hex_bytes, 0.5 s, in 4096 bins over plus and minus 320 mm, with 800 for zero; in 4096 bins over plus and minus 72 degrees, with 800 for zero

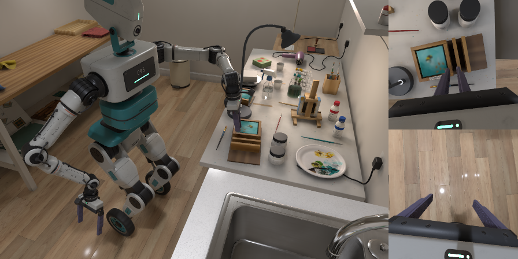R -560 1221 832, -18 94 -29, -85 0 52, 128. L 193 801 1080, 18 98 -3, -27 2 -96, 21. Base. Camera 1651, -1 60 80, 100 2 0

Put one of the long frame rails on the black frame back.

80080080080080080000090393982B80084E7A1D63800800800
